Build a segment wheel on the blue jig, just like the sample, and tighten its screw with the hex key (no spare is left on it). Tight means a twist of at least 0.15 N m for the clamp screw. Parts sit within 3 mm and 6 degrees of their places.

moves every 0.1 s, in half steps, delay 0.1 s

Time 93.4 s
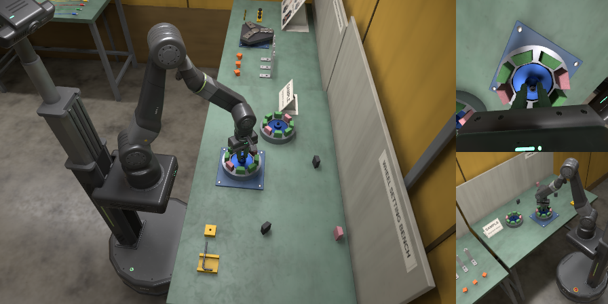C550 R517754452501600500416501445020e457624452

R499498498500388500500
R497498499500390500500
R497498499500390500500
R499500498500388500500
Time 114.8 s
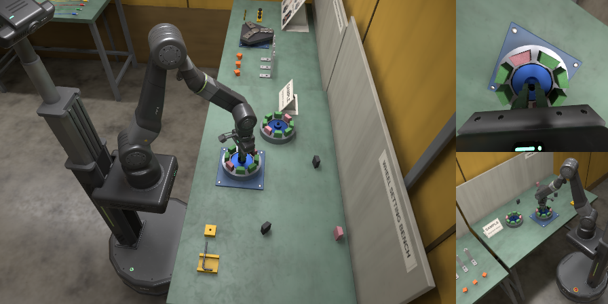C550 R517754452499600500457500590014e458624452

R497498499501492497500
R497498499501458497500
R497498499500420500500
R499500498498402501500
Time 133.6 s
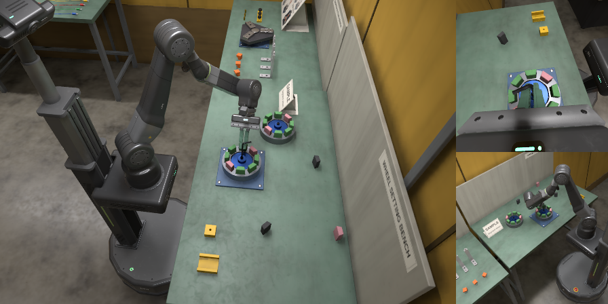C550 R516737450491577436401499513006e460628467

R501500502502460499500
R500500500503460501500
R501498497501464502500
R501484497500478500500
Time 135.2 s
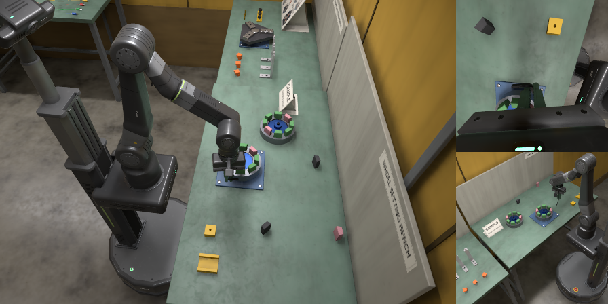C550 R502738411500600501400500492006e438617437

R468534407533506504500
R466534407535506503500
R467534409535508503500
R467532409534508501500
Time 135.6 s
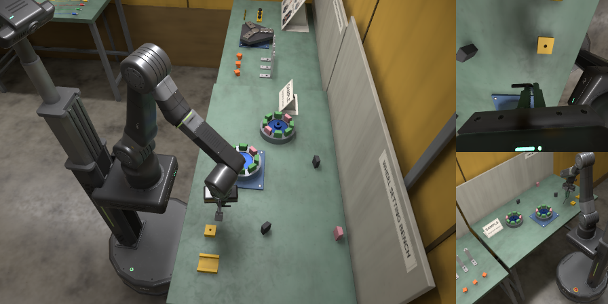C550 R495746390499596527400500498006e448621422

R469532408536508500500
R469532408536508500500
R469532408536508500500
R468532411539508499500
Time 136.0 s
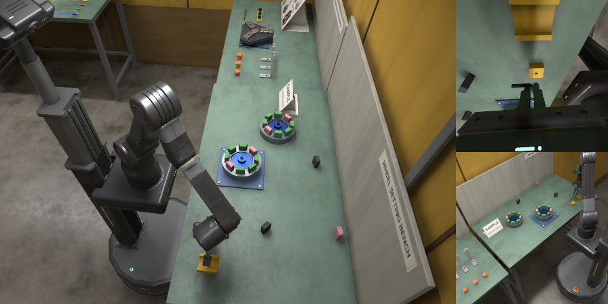C550 R489753372501587549400499503006e456632397

R469534413541508498500
R474538424534508497500
R479540439525506497500
R488536466515504499500
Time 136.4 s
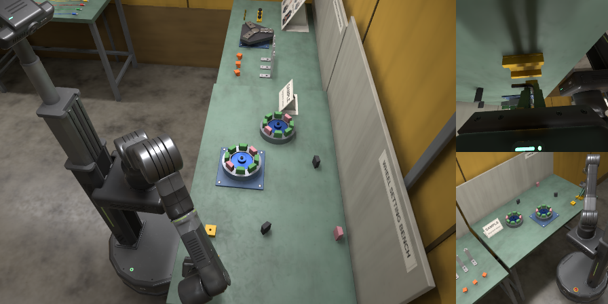C550 R482761352506568573400499509006e458651371

R495532489
R499518503
hold
hold
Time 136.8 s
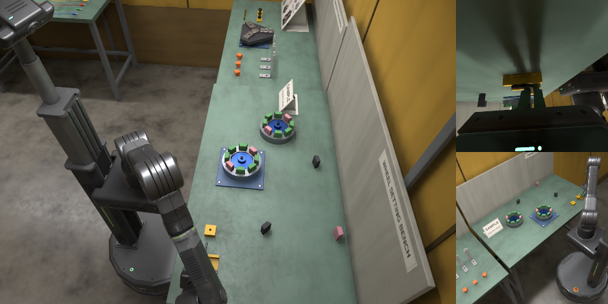C550 R481767348507564577401499510006e458659364

R498498501
hold
R499498503500500500500
hold
R499498503500500500514
hold
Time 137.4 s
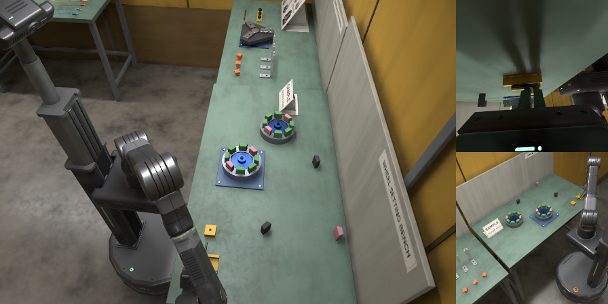C550 R481767348507564577401499510006e458659364

hold
hold
hold
R499492503
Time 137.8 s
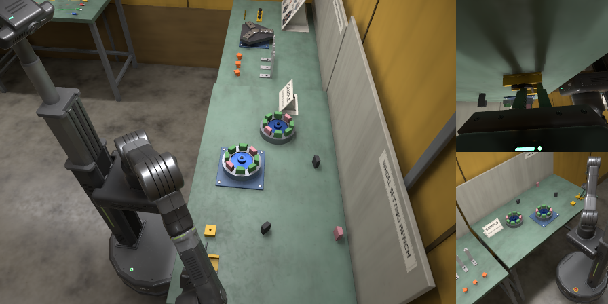C550 R481767348507564577401499510020e458659364

R499482503
R498466501493500499500
R498450496487500500500
R498440492479500502500
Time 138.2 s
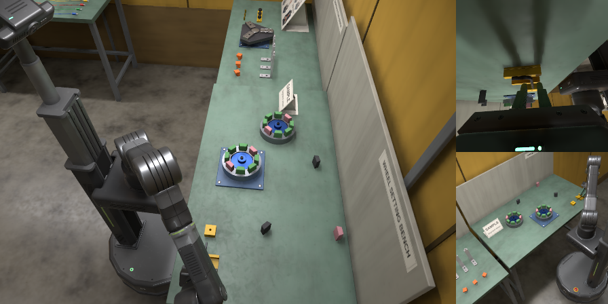C550 R481761348508566575401499511020e457656366

R496438487472500502500
R497436484470500503500
R497436484470500503500
R498446487475500503500
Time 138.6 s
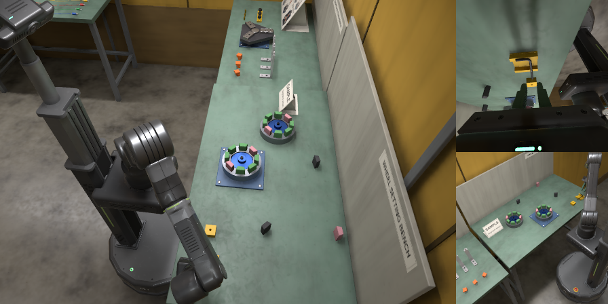C550 R480748345506580560401499511020e453643376

R498462492481500502500
R497480495489500501500
R497492499
hold
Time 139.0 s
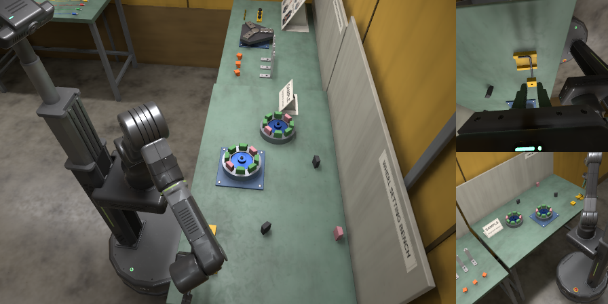C550 R480741343505587550401499511020e450636384

hold
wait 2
R498498505
R499498507
hold
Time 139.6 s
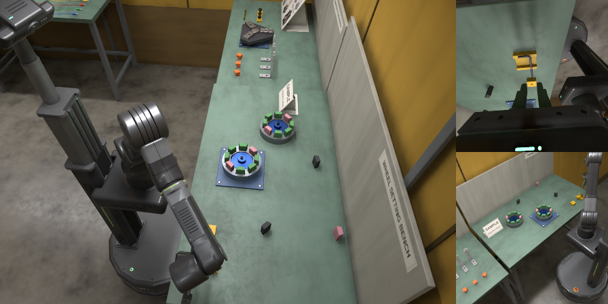C550 R480741343505586550401499511020e450636385

hold
hold
hold
hold
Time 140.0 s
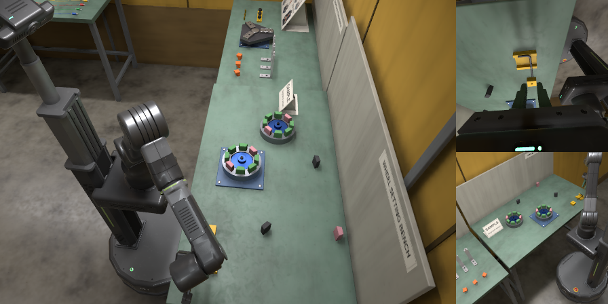C550 R480741343505586550401499511020e450636385

hold
hold
hold
hold
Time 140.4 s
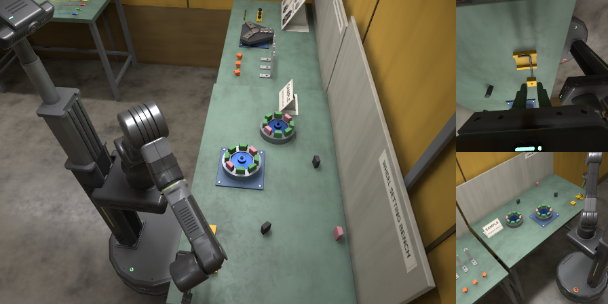C550 R480741343505586550401499511020e450636385

done
